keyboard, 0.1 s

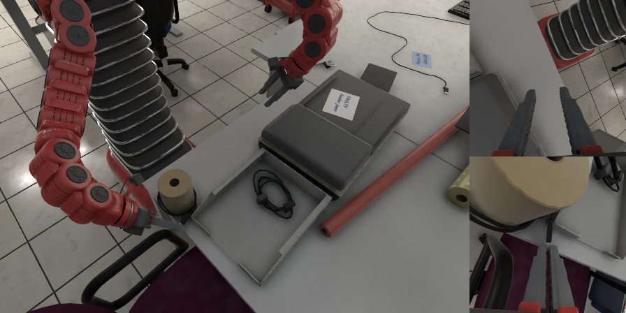R -139 699 291, 65 75 10, 70 -56 -44, 3. L 109 562 655, -43 88 19, -38 -37 85, 34. Camera 730, 2 80 60, 100 -2 0

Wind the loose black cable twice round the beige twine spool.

R> x3 L> a9 r1 s16 k1 q1 l1
